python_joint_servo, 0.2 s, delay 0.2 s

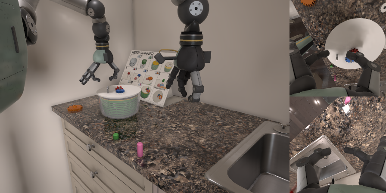R joints 120 -3 -119 75 -68 38 76, 563 41 200, -2 1 -100, -4 100 1, 30, tips 0 -25 129, 23 103 129, 0 22 131, -23 102 130. L joints 10 123 -20 129 -64 21 -40, 327 471 167, -2 -1 -100, 97 25 -2, 41, tips 0 30 129, 23 -102 129, 0 -28 131, -23 -99 132. Torso joints 797. Base. Camera 350 -475 386, 16 94 -31, 98 -18 -2
right.servo_j([2.095, -0.055, -2.074, 1.309, -1.184, 0.656, 1.319])
right.gripper.move(0.030)
right.move_thumb(0.000, -0.025, 0.129)
right.move_index(0.023, 0.103, 0.129)
right.move_middle(0.000, 0.022, 0.131)
right.move_ring(-0.023, 0.102, 0.130)
left.servo_j([0.183, 2.141, -0.347, 2.259, -1.114, 0.359, -0.704])
left.gripper.move(0.041)
left.move_thumb(0.000, 0.030, 0.129)
left.move_index(0.023, -0.102, 0.129)
left.move_middle(0.000, -0.028, 0.131)
left.move_ring(-0.023, -0.099, 0.132)
torso.move(0.797)
base.move(0.000, 0.000, 0.000)

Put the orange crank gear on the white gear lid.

right.servo_j([2.092, -0.056, -2.076, 1.307, -1.182, 0.655, 1.317])
right.gripper.move(0.031)
right.move_middle(0.000, 0.023, 0.131)
right.move_ring(-0.023, 0.103, 0.129)
left.servo_j([0.506, 2.333, -0.909, 2.310, -0.962, 0.315, -1.150])
left.move_index(0.023, -0.102, 0.130)
left.move_ring(-0.023, -0.103, 0.128)
torso.move(0.798)
